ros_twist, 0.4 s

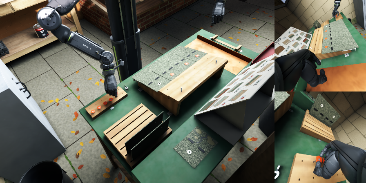R 305 -388 870, 0 -1 -100, 87 -50 0, 8, tips 14 24 91, 15 52 91, 5 37 57, -8 34 51, -18 33 46. L 388 302 1020, 0 0 -100, -51 86 0, 7, tips 15 -25 91, 15 -54 92, 5 -37 62, -8 -33 55, -18 -32 50. Base. Camera 899 -661 1625, -53 37 -76, 64 76 -8

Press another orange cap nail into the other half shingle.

right_twist: {linear: {x: 0.063, y: 0.093, z: 0.110}, angular: {x: -0.01, y: -0.07, z: 0.24}}
right_gripper: {position: 0.000}
right_thumb: {thumb_x: 0.000, thumb_y: 0.000, thumb_z: 0.000}
right_index: {index_x: -0.001, index_y: -0.003, index_z: 0.000}
right_middle: {middle_x: 0.000, middle_y: 0.000, middle_z: 0.000}
right_ring: {ring_x: 0.000, ring_y: 0.000, ring_z: -0.004}
right_little: {little_x: 0.000, little_y: 0.001, little_z: -0.003}
left_twist: {linear: {x: 0.000, y: 0.000, z: 0.000}, angular: {x: 0.00, y: 0.00, z: 0.00}}
left_gripper: {position: 0.007}
left_thumb: {thumb_x: 0.000, thumb_y: 0.000, thumb_z: 0.000}
left_index: {index_x: 0.000, index_y: 0.000, index_z: 0.000}
left_middle: {middle_x: 0.000, middle_y: 0.000, middle_z: 0.000}
left_ring: {ring_x: 0.000, ring_y: 0.000, ring_z: 0.000}
left_little: {little_x: 0.000, little_y: 0.000, little_z: 0.000}
cmd_vel: {linear: {x: 0.000, y: 0.000}, angular: {z: 0.000}}
